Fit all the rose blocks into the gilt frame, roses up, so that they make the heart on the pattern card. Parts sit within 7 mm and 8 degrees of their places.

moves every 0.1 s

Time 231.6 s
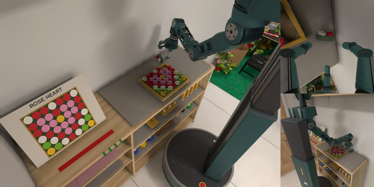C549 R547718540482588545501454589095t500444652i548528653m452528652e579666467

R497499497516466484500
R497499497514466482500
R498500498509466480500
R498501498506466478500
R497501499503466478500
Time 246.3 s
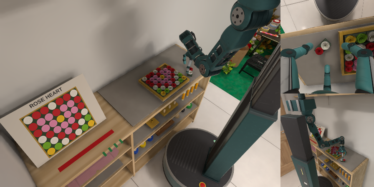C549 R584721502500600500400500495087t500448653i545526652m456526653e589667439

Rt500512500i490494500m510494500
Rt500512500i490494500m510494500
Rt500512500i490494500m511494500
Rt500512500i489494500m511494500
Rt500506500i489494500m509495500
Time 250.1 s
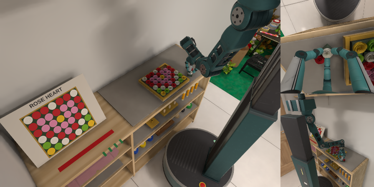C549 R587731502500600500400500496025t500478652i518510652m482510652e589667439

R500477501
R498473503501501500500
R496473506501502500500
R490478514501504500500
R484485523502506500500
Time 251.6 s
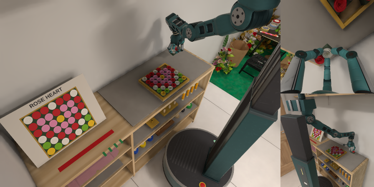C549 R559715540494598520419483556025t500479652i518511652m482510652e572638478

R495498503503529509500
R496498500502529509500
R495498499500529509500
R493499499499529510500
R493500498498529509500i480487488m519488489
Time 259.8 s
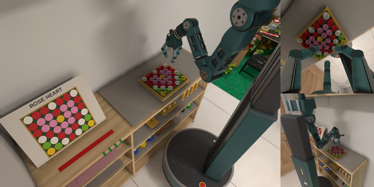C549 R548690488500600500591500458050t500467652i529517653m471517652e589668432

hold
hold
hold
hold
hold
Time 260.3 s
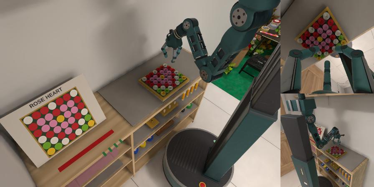C549 R548690489500600500591500458050t500467652i529517653m471517652e589668432

done
